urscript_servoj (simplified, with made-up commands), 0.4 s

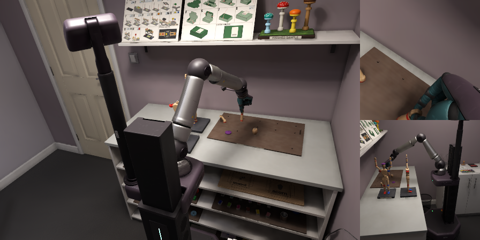R joints 16 37 -6 82 26 27 -33, 656 -178 156, -2 0 -100, 99 -11 -1, 0, tips 15 37 124, 16 55 126, 7 44 64, -10 42 57, -22 41 52. Torso joints 644. Base. Camera -644 -399 859, 77 39 -50, 39 -91 -10
servoj([0.2853, 0.6494, -0.1054, 1.4389, 0.4473, 0.4726, -0.5783])
rq_move(255)
set_thumb([0.015, 0.037, 0.124])
set_index([0.016, 0.055, 0.126])
set_middle([0.007, 0.044, 0.064])
set_ring([-0.010, 0.042, 0.057])
set_little([-0.022, 0.041, 0.052])
set_torso([0.644])
set_base([0.000, 0.000, 0.0000])

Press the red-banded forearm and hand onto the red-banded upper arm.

servoj([-0.0445, 0.7097, -0.2831, 1.3320, 0.3815, 0.4996, -0.2787])
set_thumb([0.016, 0.045, 0.122])
set_index([0.017, 0.046, 0.123])
set_little([-0.021, 0.041, 0.052])
